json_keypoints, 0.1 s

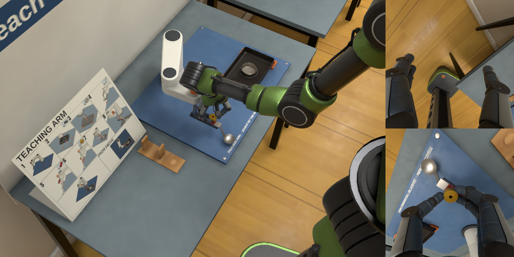R 465 -351 898, 0 0 -100, 86 51 0, 19, tips 0 -19 144, 12 18 146, -12 18 146. L 551 403 958, 14 -3 -99, 51 -85 10, 126, tips 0 75 145, 12 -74 147, -12 -74 147. Base. Camera 248 507 2092, 18 -54 -82, -94 -33 1
{"right": {"points": [464.7, -350.1, 1018.3, 447.5, -360.6, 898.3, 481.5, -340.7, 898.2], "thumb": [0.0, -18.7, 144.4], "index": [11.5, 17.5, 145.6], "middle": [-11.5, 18.0, 145.9]}, "left": {"points": [533.8, 407.6, 1077.1, 587.9, 341.0, 965.8, 513.5, 465.9, 950.9], "thumb": [0.0, 75.2, 145.4], "index": [11.5, -74.1, 146.5], "middle": [-11.5, -74.1, 146.5]}, "base": [0.0, 0.0, 0.000]}

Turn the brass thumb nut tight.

{"right": {"points": [465.7, -352.1, 1018.7, 452.8, -368.3, 898.5, 479.1, -334.2, 898.8], "thumb": [0.0, -20.7, 144.4], "index": [11.5, 20.5, 145.6], "middle": [-11.5, 21.0, 145.9]}, "left": {"points": [533.9, 407.7, 1076.9, 588.1, 341.1, 965.8, 513.7, 465.9, 950.6]}, "base": [-0.1, 0.0, 0.000]}
